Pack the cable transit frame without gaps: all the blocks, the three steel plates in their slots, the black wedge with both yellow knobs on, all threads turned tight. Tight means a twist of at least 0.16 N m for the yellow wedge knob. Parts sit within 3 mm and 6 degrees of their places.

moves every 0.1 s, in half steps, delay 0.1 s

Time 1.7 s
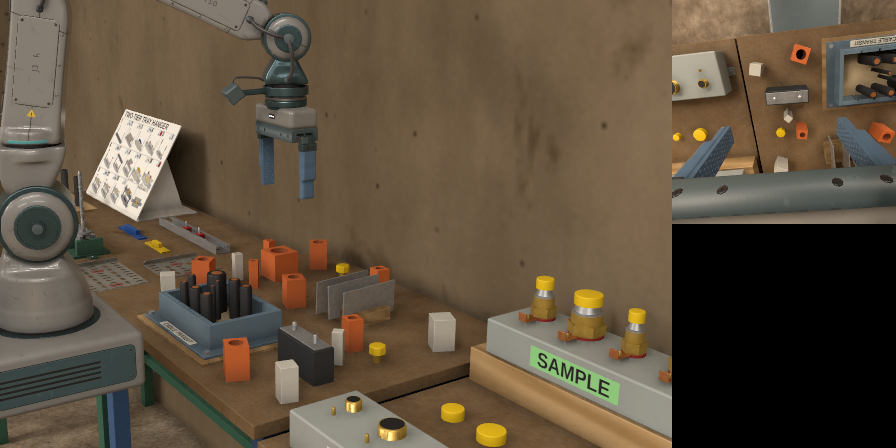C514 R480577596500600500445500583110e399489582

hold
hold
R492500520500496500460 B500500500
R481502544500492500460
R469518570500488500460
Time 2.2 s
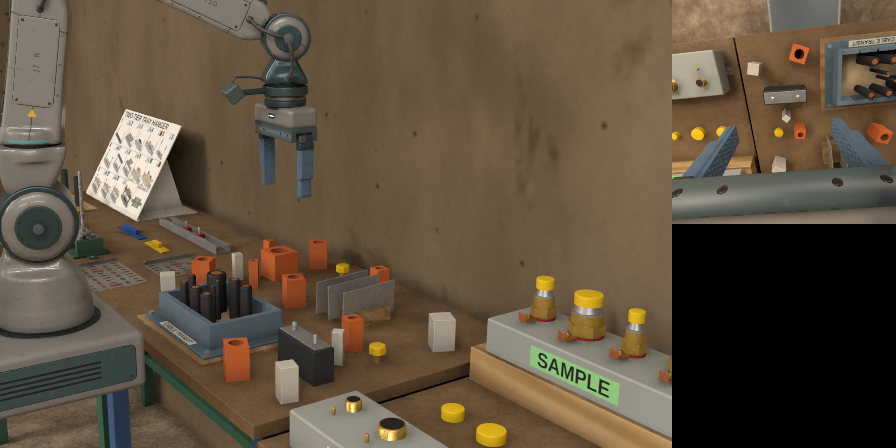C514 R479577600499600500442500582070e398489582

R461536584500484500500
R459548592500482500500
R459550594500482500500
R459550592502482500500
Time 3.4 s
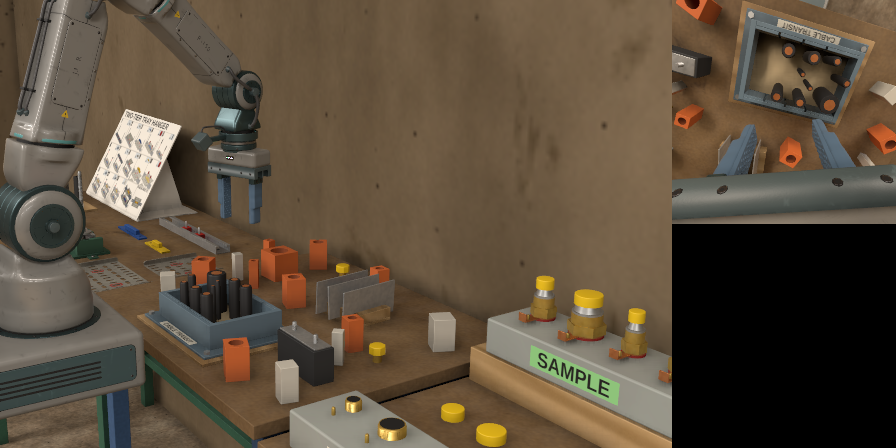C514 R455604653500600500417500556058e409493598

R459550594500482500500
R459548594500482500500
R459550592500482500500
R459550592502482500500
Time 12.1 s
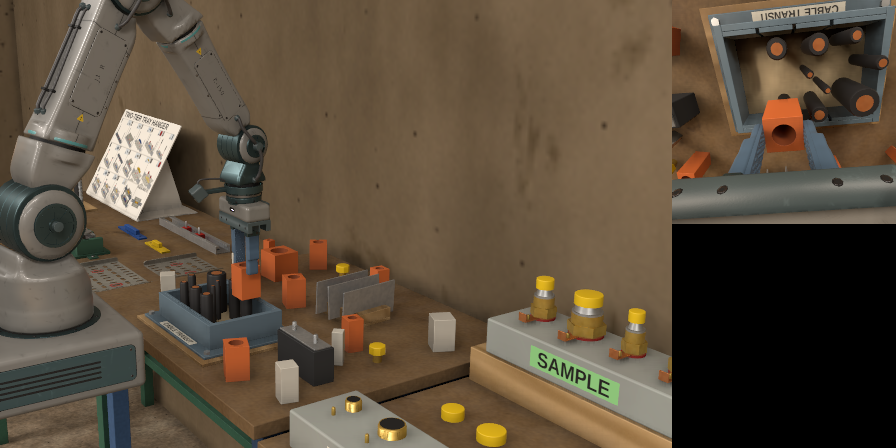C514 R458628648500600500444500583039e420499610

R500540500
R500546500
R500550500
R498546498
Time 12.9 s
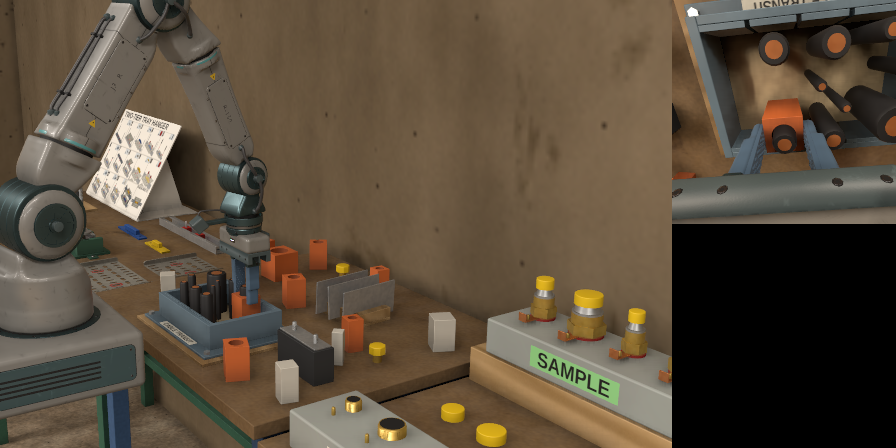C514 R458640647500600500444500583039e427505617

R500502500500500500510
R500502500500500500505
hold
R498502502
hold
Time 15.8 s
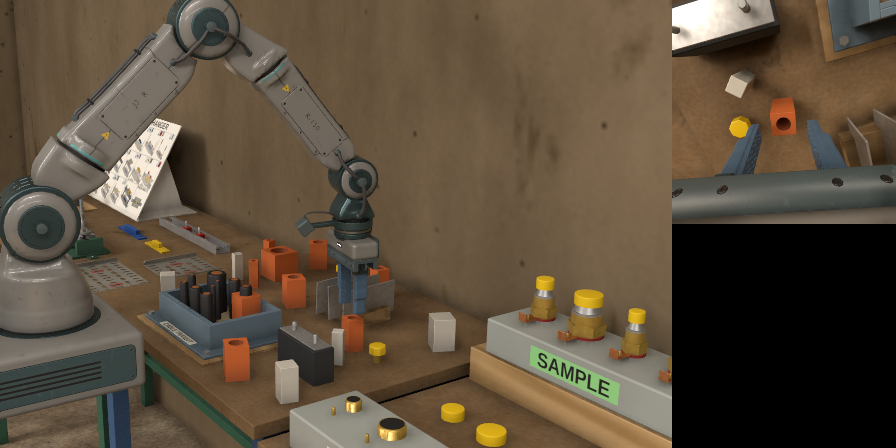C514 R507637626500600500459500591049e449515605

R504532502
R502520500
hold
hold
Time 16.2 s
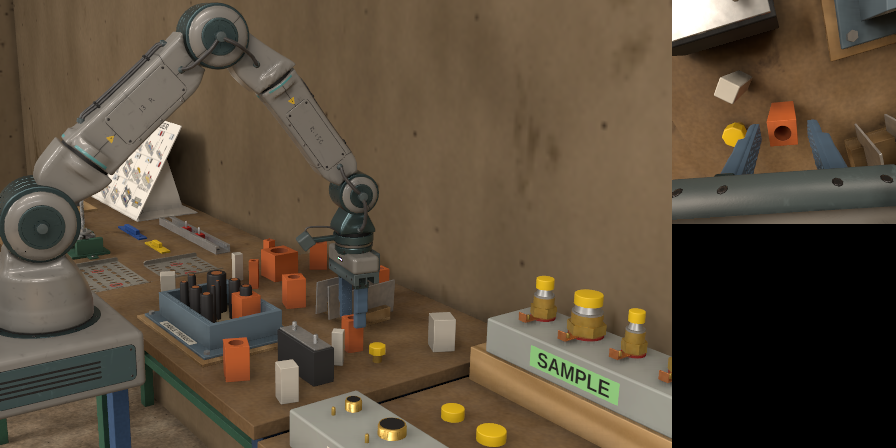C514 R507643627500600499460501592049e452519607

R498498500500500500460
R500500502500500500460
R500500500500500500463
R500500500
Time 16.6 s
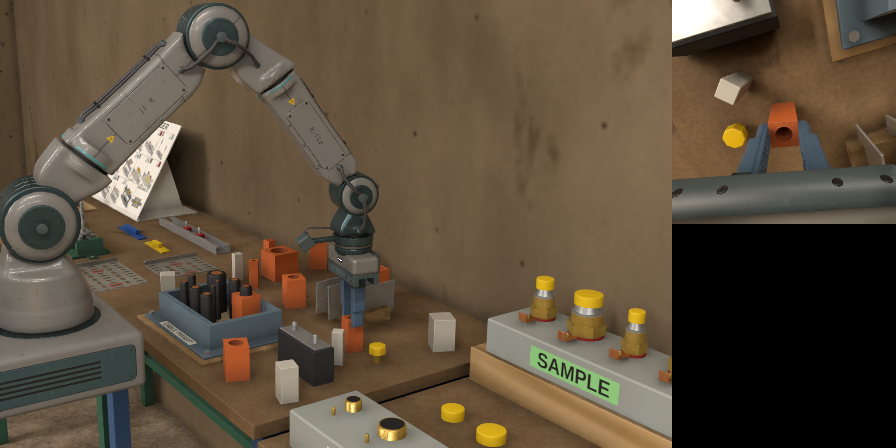C514 R507643627500600499460500592028e452519607

hold
hold
R488478504
R472458510500498500500
R442446519500496500500
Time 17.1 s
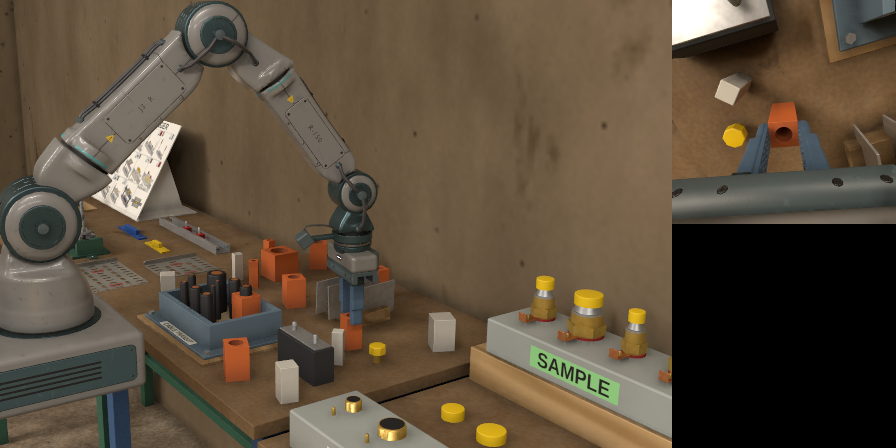C514 R505639627500600500460500592028e449515607

R416452529500494500500
R404454535500492500500
R400454535500492500500
R402456533500492502500
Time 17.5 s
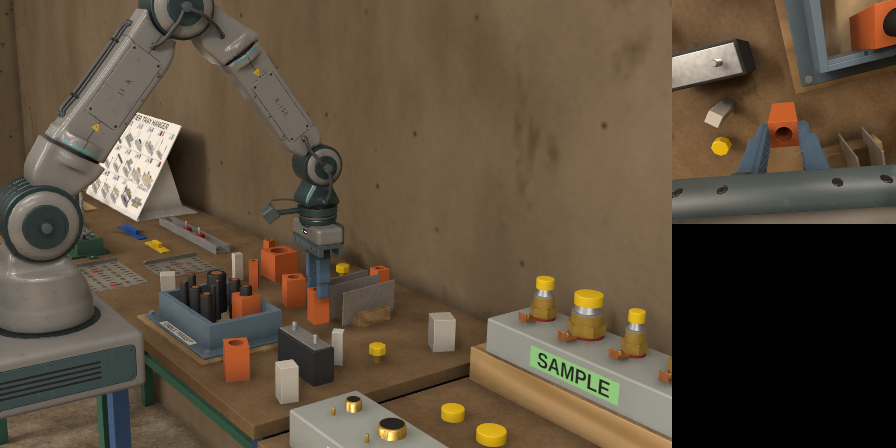C514 R487629634501600500455501589028e435505607

R402456533500494502500
R402456535500494502500
R400456535500492502500
R400456535500492502500
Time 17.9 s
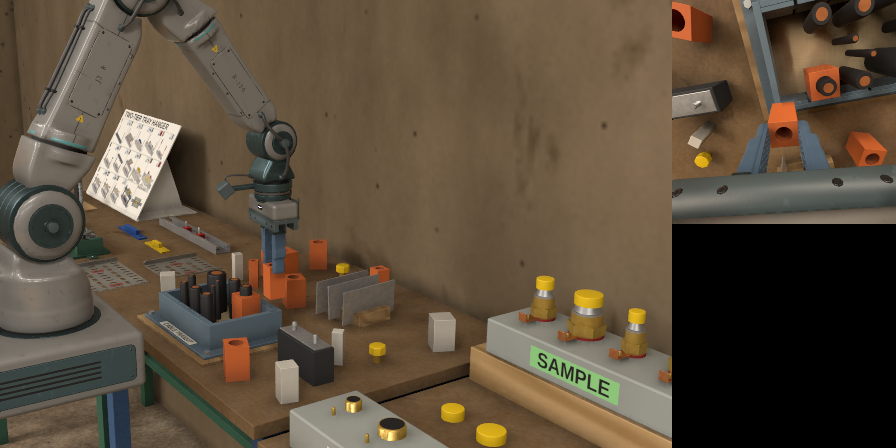C514 R467621640500600500451500587028e419497604

R402456535500492502500
R402460533500494500500
R400466535500492500500
R398486535500492502500
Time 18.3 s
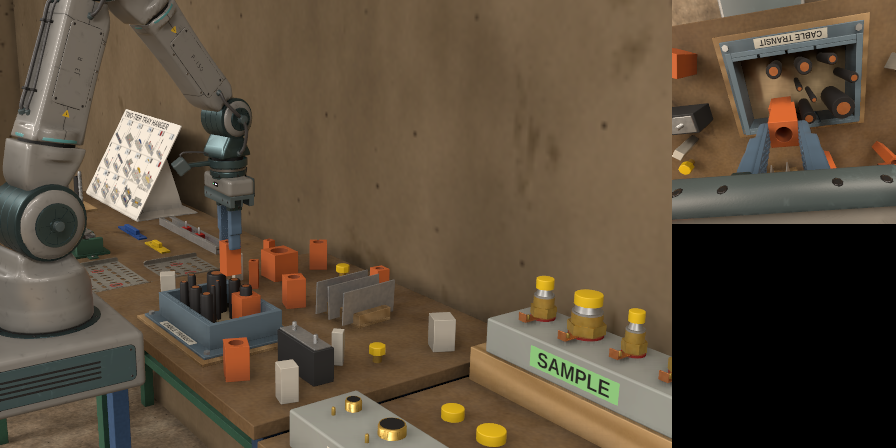C514 R449613646500600499447501585028e409493601

R402510533500494502500
R424532527500496502500
R446540519
R472530510
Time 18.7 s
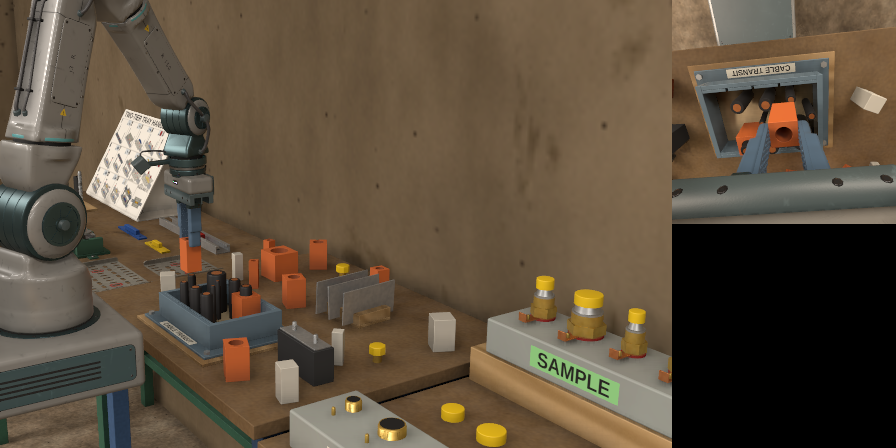C514 R430617652500600499444501583028e403492602

hold
hold
hold
hold
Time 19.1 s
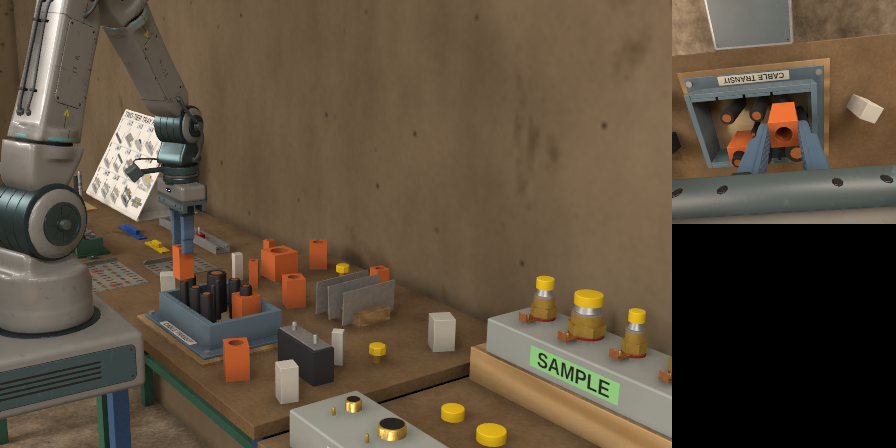C514 R429619653499600499444500583028e404493603

R500504498
R500508496
R500518496500498500500
R502528498
R500534500
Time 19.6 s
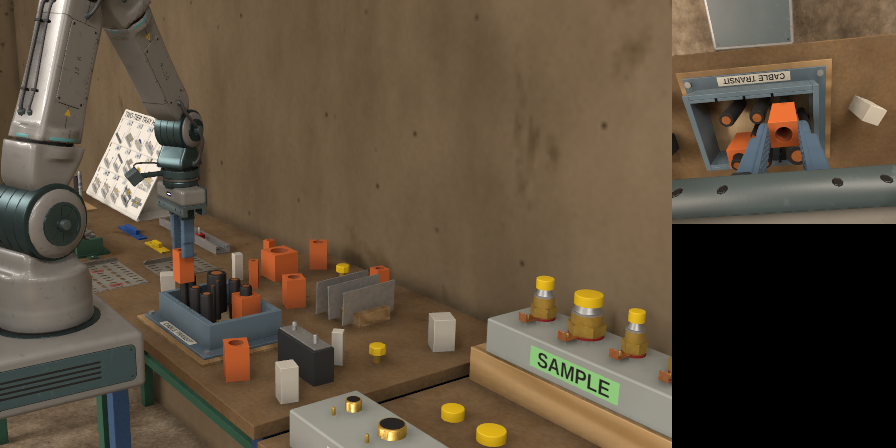C514 R429622652499600499443500582028e405494605

R500534500
R500532500
R500534500
R500540500
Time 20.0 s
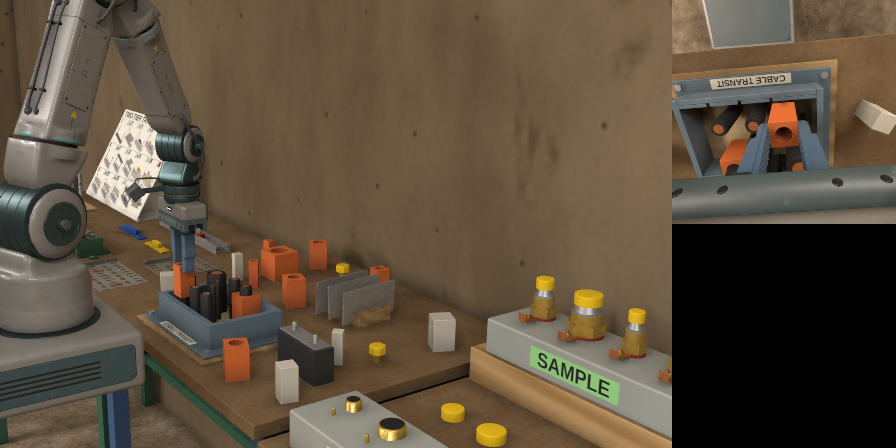C514 R429629652499600499443500582028e409496611

R500546500
R500550500
R500546498
R500530498
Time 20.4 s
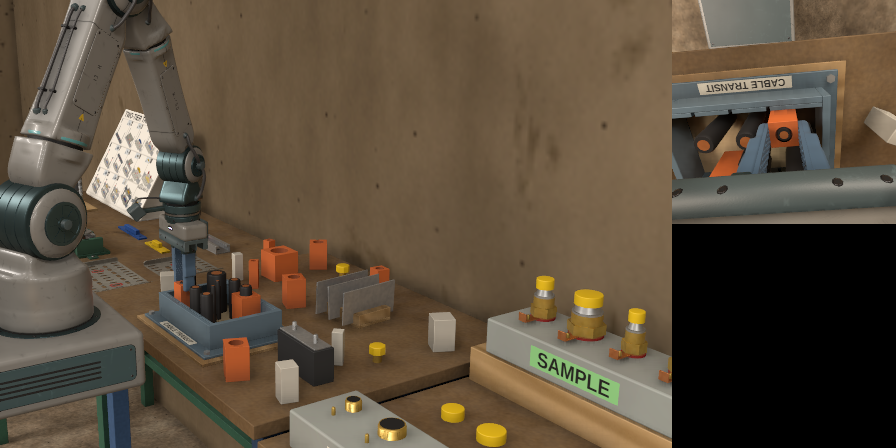C514 R429639652499600499443500582028e413501619

hold
hold
R500502500500500500510
R500502500500500500505
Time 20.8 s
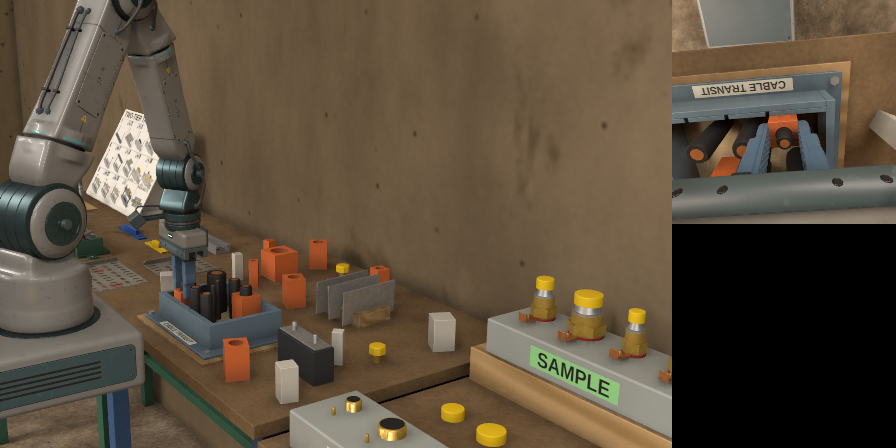C514 R429640653499600500443500582037e414501620

hold
hold
hold
hold
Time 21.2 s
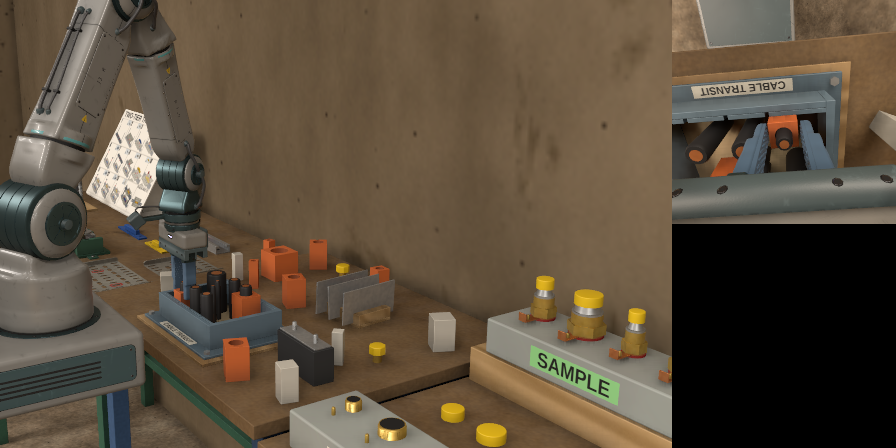C514 R429640652500600499443500582033e414501620

hold
R500470500
R502438500
R508406502
R520400508500500500515
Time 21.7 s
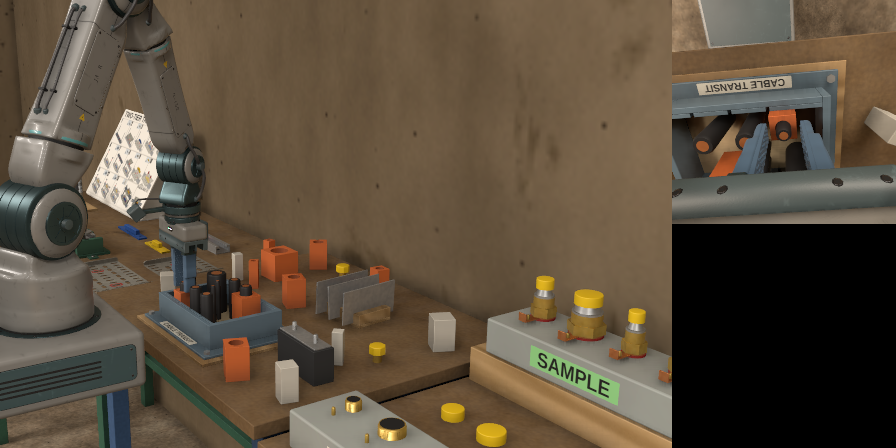C514 R429632652500600500443500582033e409496611

R550420525500502500500
R578452539
R597488549
R603512551500502500500
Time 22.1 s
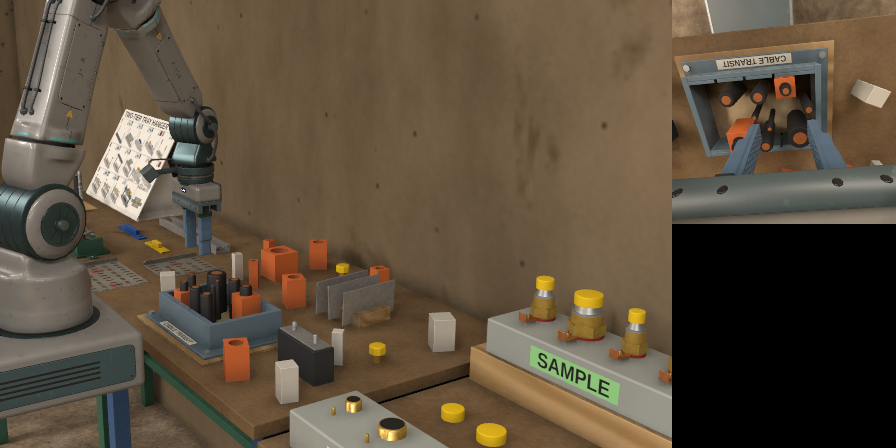C514 R440618658500600500444500583048e411496609

R603522549
R603524549
R603524551500502500500
R603524551
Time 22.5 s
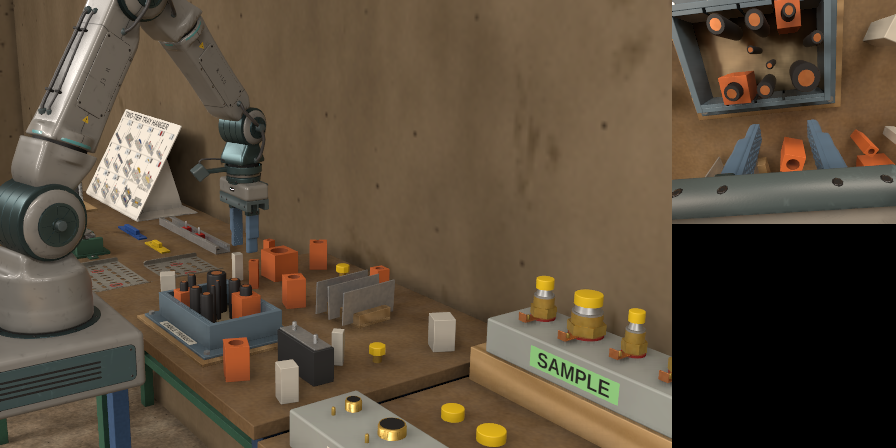C514 R461622668499600500444500583048e424505619

R603524551500502498500
R603524549502502498500
R601524549502502498500
R603522549
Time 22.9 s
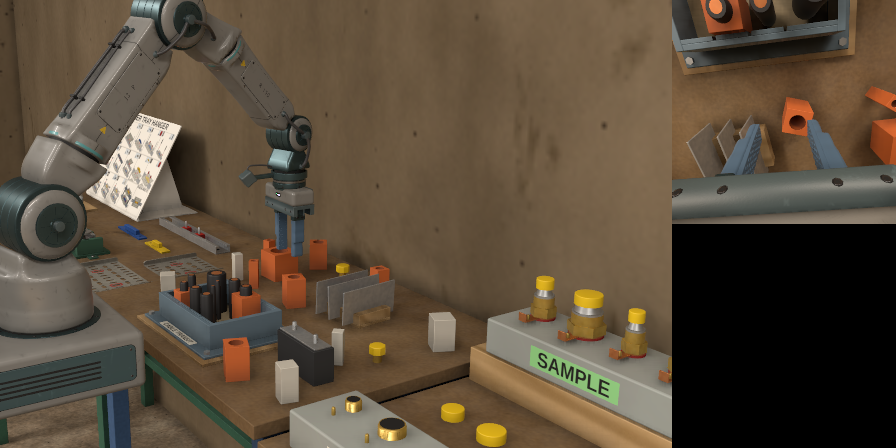C514 R482627679499600500446500584048e437517627

R601522551500502498500
R603524551
R603524551
R601522551502502498500
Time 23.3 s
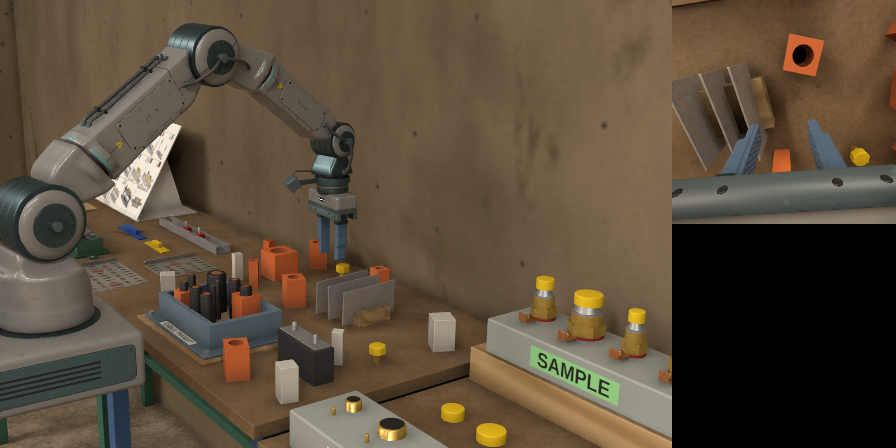C514 R503632689500600499447500585048e449535635

R591520547
R580518541
R552512527
hold
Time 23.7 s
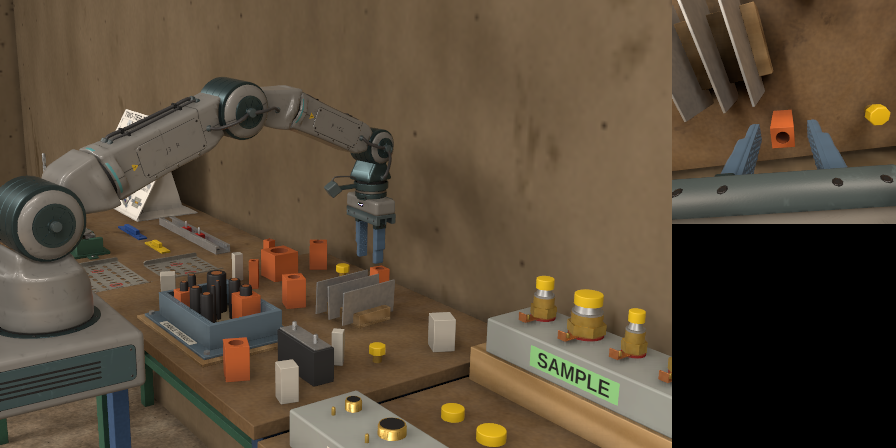C514 R520636698500600500448500585048e458558640

hold
R500496500500502500500
hold
R500500500500500500500
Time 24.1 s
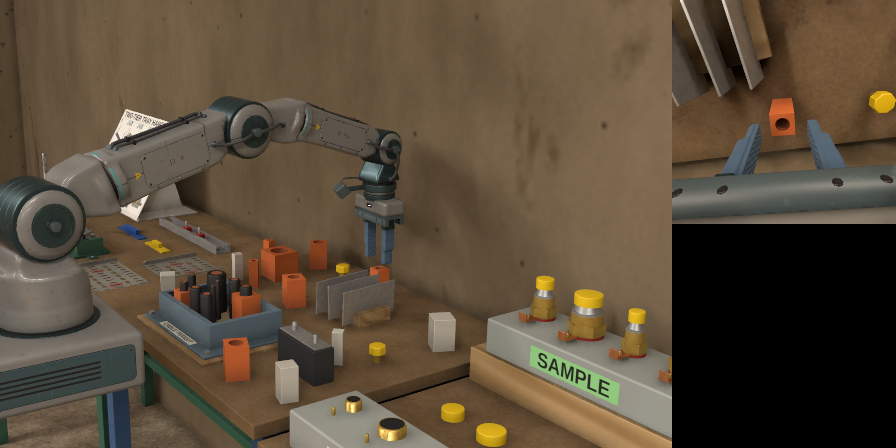C514 R522636698500600500448500586048e458560641

hold
hold
hold
R502514500
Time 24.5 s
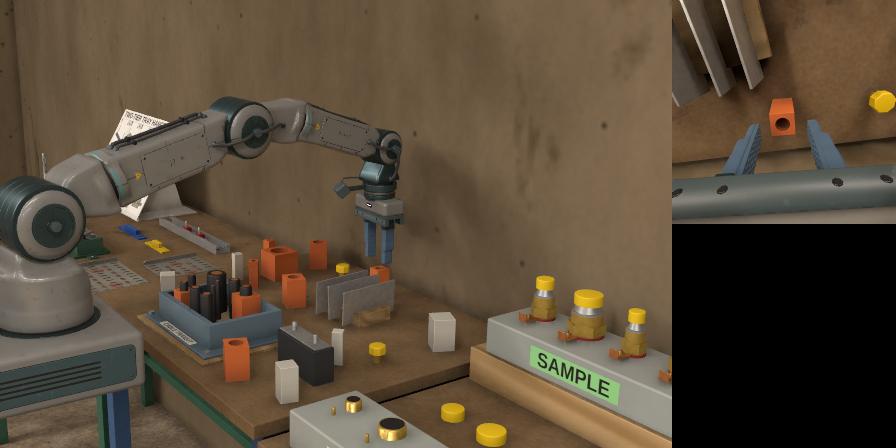C514 R522636698500600500448500585048e458559641

R502526500
R504536500500502500500
R504532500
R502520498
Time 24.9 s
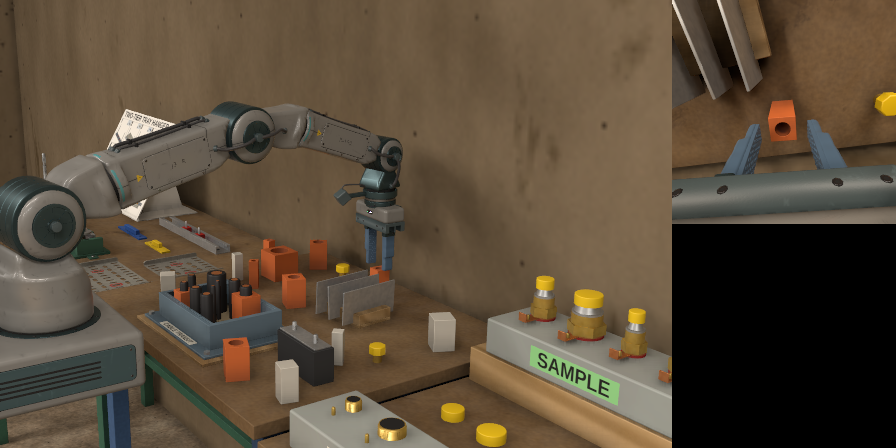C514 R522641699500600500448500586048e459563641

hold
hold
R500498500500500500460
R500500500500500500460
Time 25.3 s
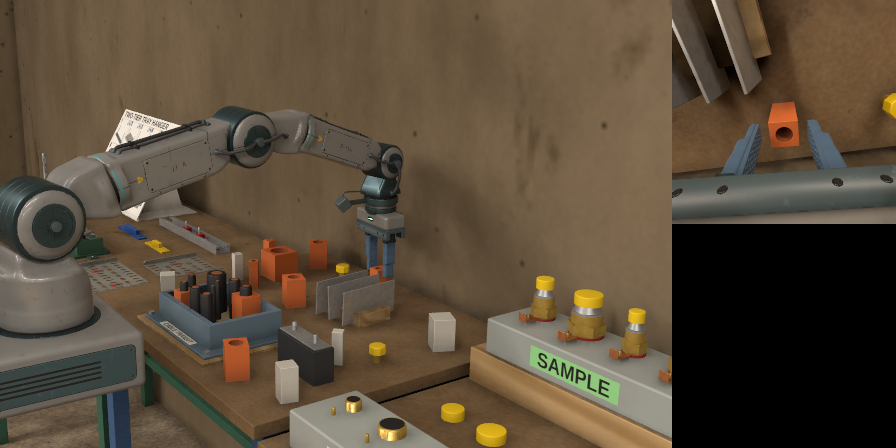C514 R522643698500600500449500586048e459563641

R500500500500500500460
R500500500500500500490
R500500500500500500490
R500500500500500500490
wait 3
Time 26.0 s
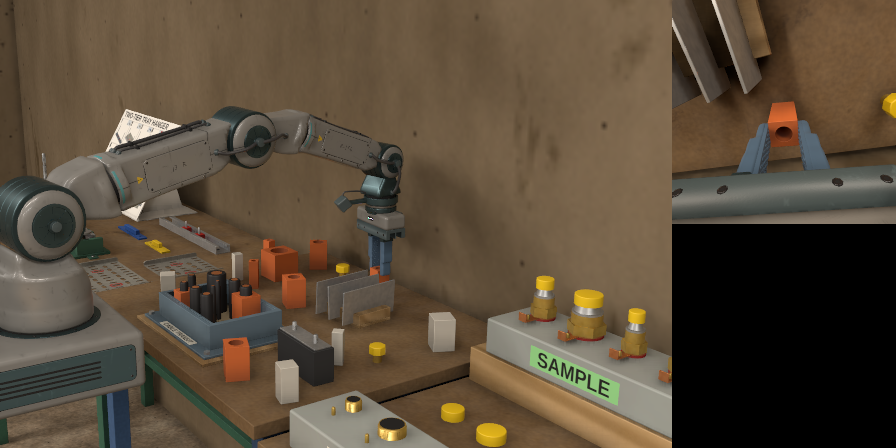C514 R522643698500600500449500586028e459563641

hold
R490476496
R478452492
R452436483
R426444471500498500500
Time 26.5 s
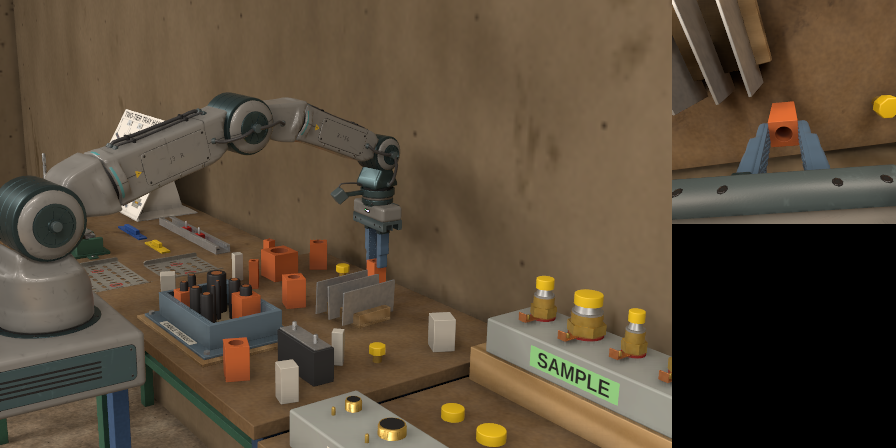C514 R518635697500600500449500586028e456552639

R406456463
R396468459500498502500
R394476459
R394480459498498502500
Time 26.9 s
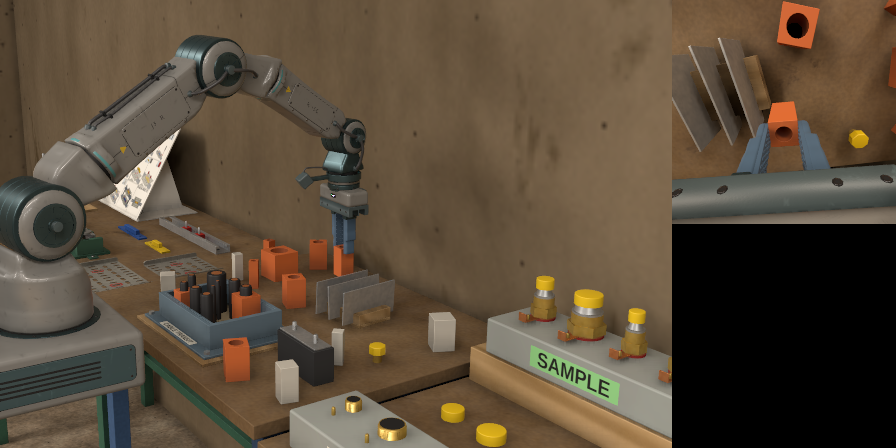C514 R498628689500600501447500585028e444528633

R394478459
R394478459500496502500
R394478459
R394478459
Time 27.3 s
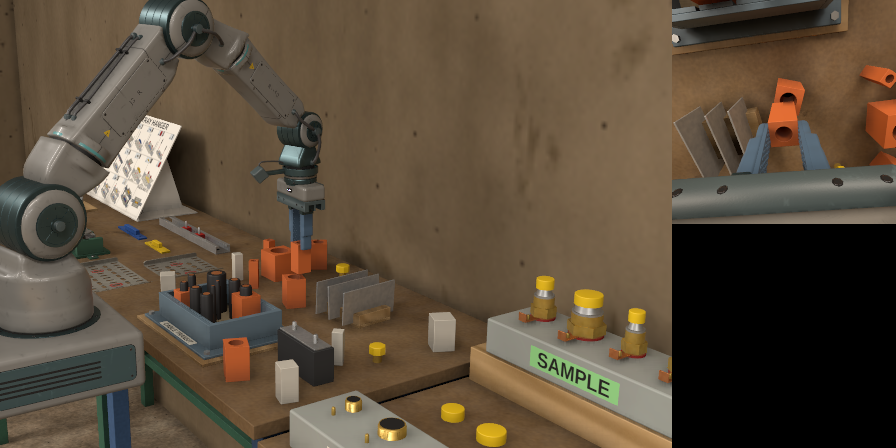C514 R477624681500600501446499584028e432513626

R394478461498498502500
R396478461
R396478459
R396478459500498500500
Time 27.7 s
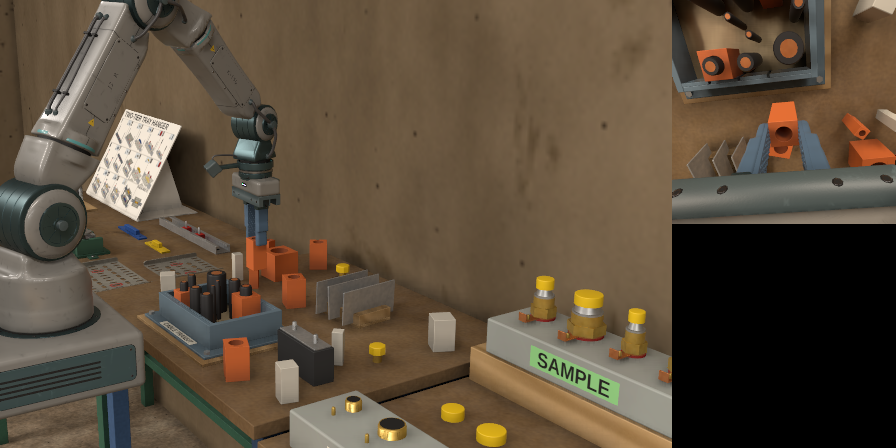C514 R456620672500600500445500583028e419502618

R394480461500496500500
R396486461
R414500467498498502500
R436512475
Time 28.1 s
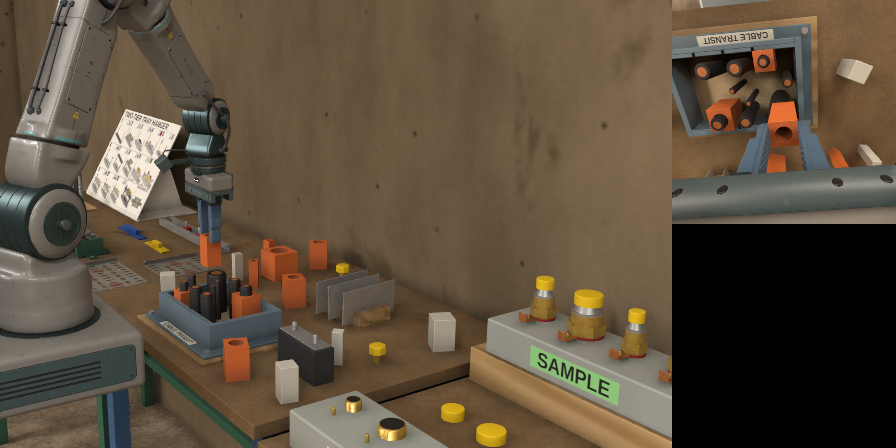C514 R436617665500600500443500582028e408496610

R468512488
R488506496
hold
hold
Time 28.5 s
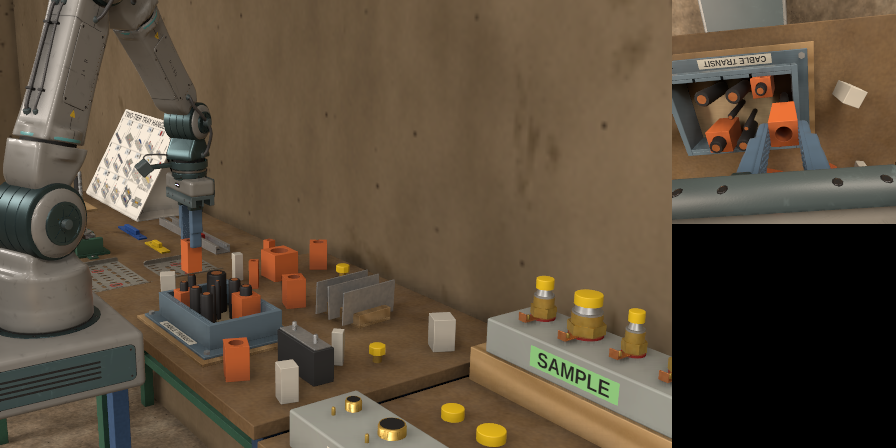C514 R431619663499600499443500582028e406495610

hold
R500512500
R498526500
R498534500
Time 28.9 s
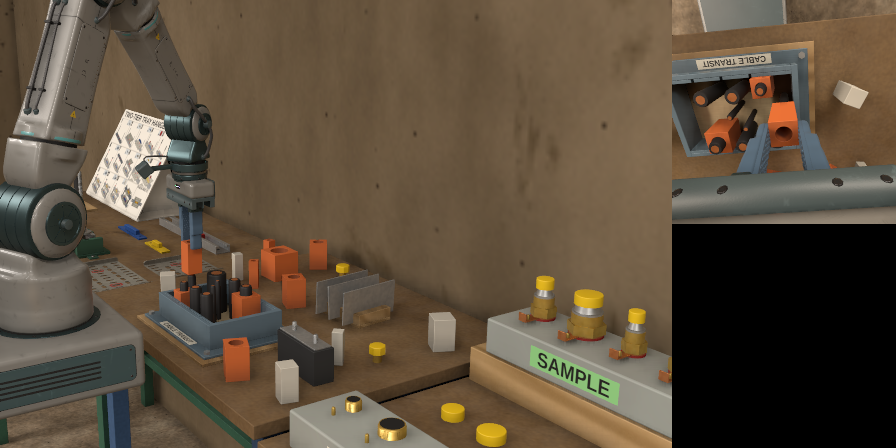C514 R431621663499600499443500582028e407496611

R500534498
R500536498
R500538500
R500542500
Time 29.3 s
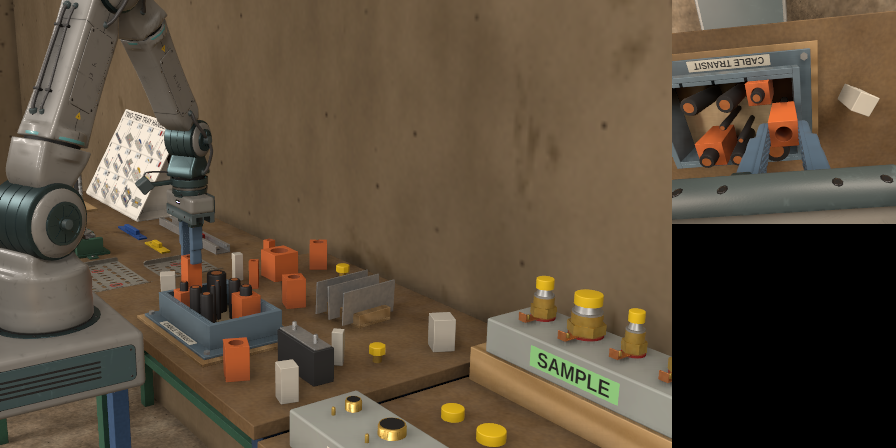C514 R431629663499600499443500582028e410499616

R500548500
R500552498
R498550500
R498532500
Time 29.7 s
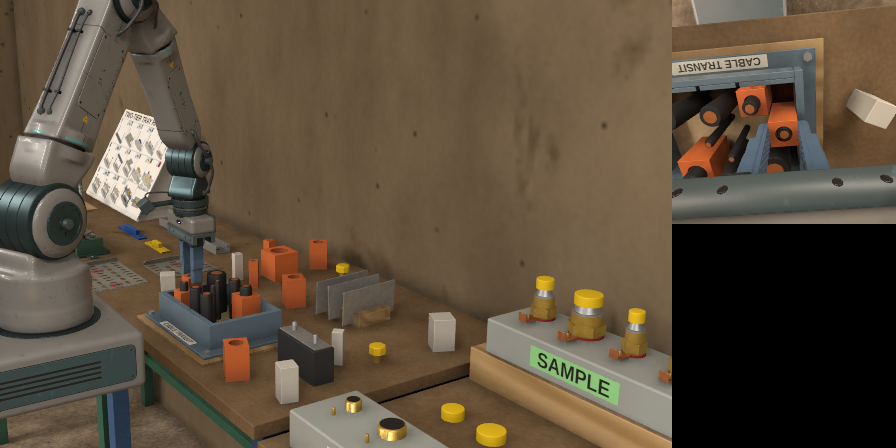C514 R431639663499600499443500582028e414503624

hold
hold
R500502500500500500510
R500502500500500500505
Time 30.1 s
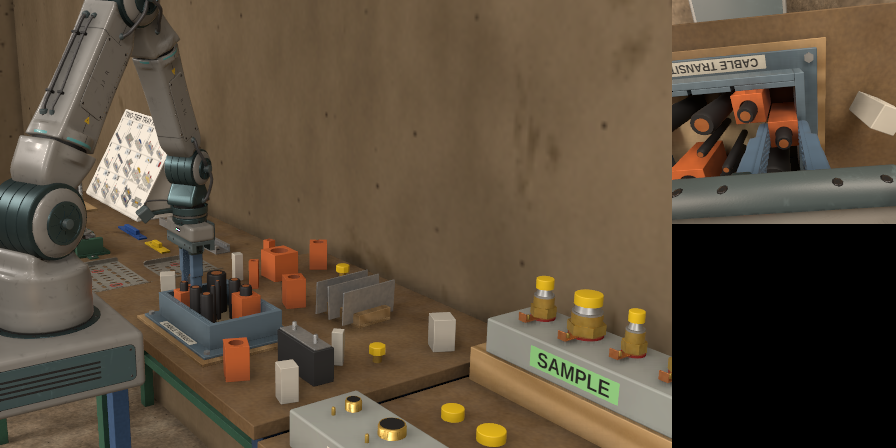C514 R431640663500600500443500582037e414504625

hold
hold
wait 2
R502474500
R504448504
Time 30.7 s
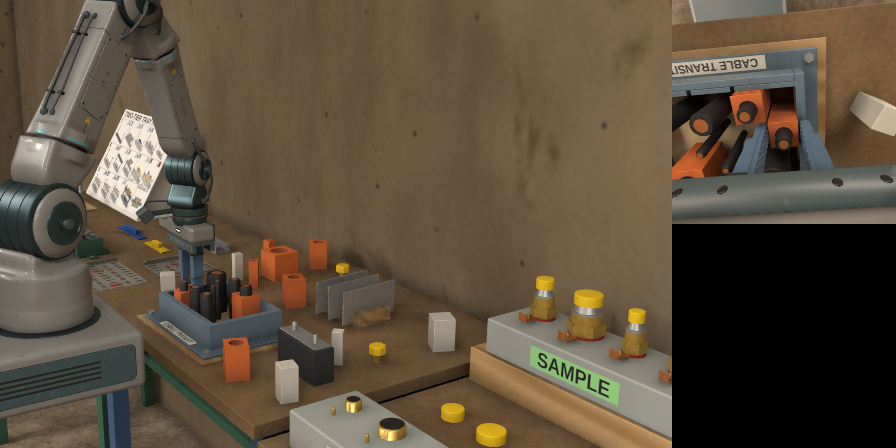C514 R431640663499600500443500582033e414503624

R510430518500506500500
R520432536500512500505
R533458564500522500500
R545488583500530500500
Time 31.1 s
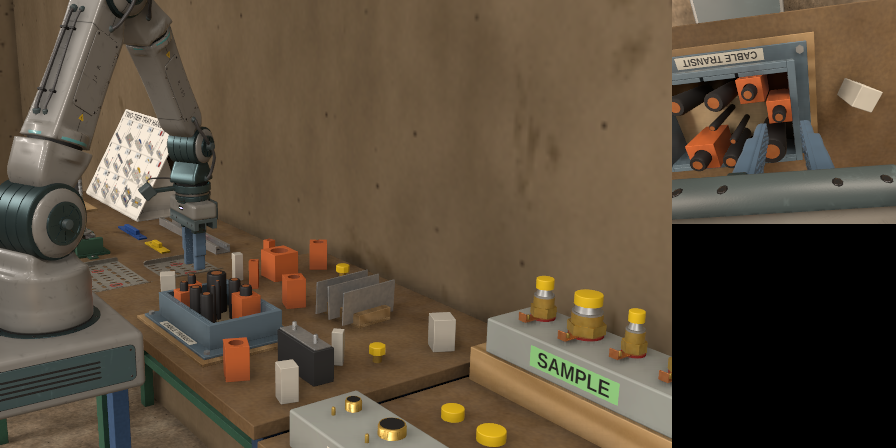C514 R434627668500600500448500585038e411500619

R551510595500534500500
R553516597500534500500e533548564
R551518595500532500500
R553520595502532498500
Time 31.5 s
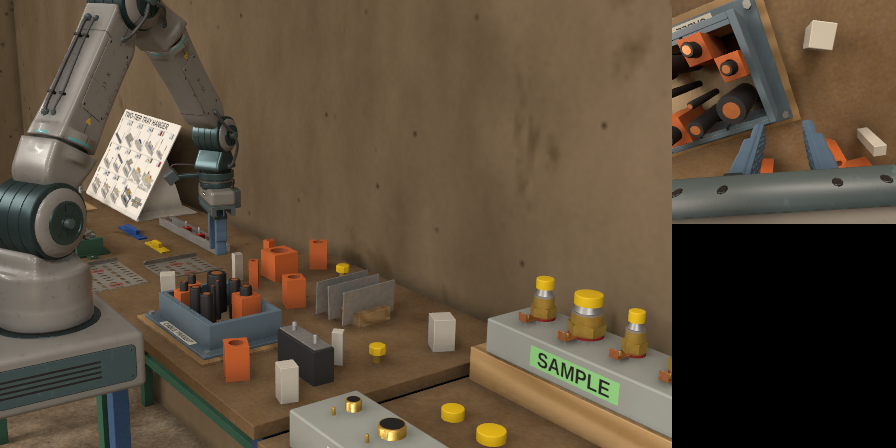C514 R444628687500600499469500595038e417510632

R549522591502534498500
R543522582502532498500
R535526566502522500500
R527528550500512500500
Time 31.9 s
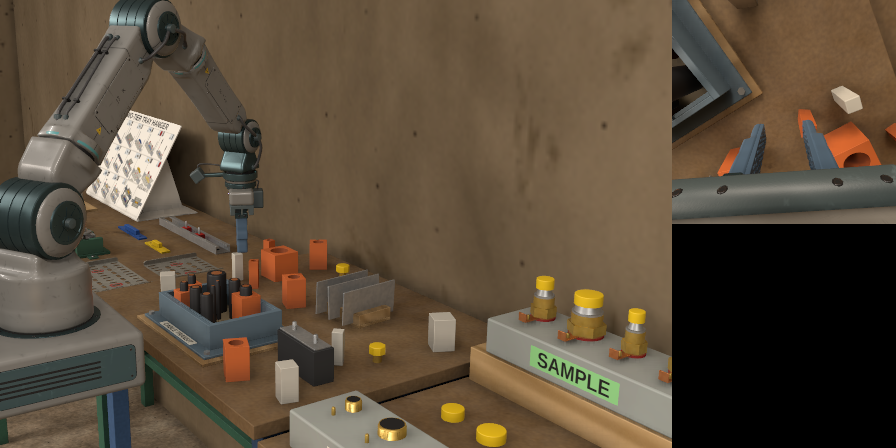C514 R453633704500600500491500600038e421521644

R516520526
hold
hold
hold
